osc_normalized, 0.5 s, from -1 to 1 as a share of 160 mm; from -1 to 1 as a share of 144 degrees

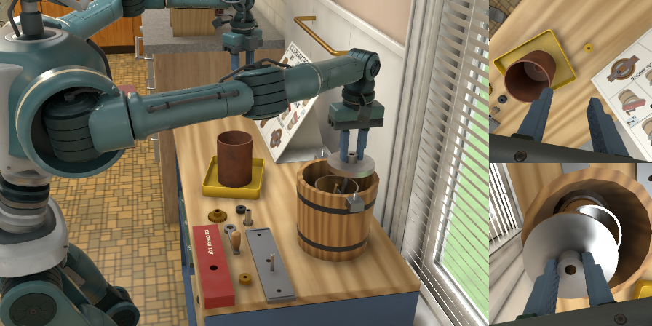R 639 -191 233, 0 0 -100, -97 25 0, 27. L 590 264 292, 1 0 -100, 96 29 1, 40. Base. Camera -75 -1070 786, 40 79 -46, 89 -45 1

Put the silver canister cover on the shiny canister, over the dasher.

[-0.147, 0.033, -0.118, 0.000, 0.000, 0.000, 1.00, 0.000, 0.000, 0.000, 0.000, 0.000, 0.000, 0.28, 0.000, 0.000, 0.000]
